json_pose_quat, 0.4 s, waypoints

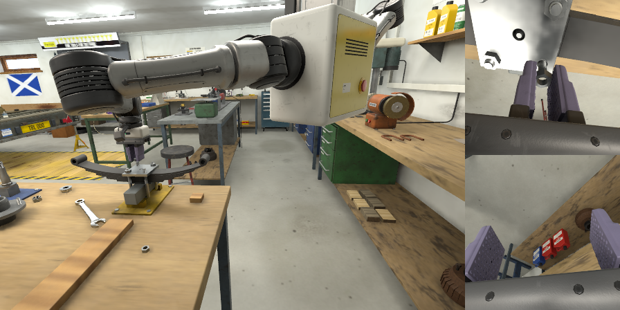R 275 -415 336, 0 0 -100, 0 -100 0, 94. L 437 426 147, 0 0 -100, 79 62 0, 16. Base. Camera -347 710 383, 70 -65 -30, -69 -72 -4
{"right": {"position": [0.275, -0.415, 0.336], "rotation": [0.000, 1.000, 0.000, 0.000], "gripper": 0.094}, "left": {"position": [0.437, 0.426, 0.147], "rotation": [0.000, -0.437, -0.899, -0.002], "gripper": 0.016}, "base": [0.000, 0.000, 0.000]}

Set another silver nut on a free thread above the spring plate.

{"left": {"position": [0.437, 0.426, 0.137], "rotation": [0.001, -0.440, -0.898, 0.001], "gripper": 0.000}}
